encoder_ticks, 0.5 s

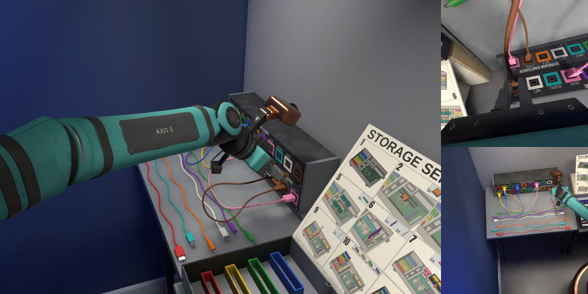R joints 21 -1 105 -34 41 51, 696 -330 140, 43 -56 -71, 79 61 0, 16. Camera -97 -401 641, 85 23 -48, 27 -96 2
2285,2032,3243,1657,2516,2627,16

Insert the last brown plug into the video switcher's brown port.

2297,2051,3228,1661,2505,2617,0
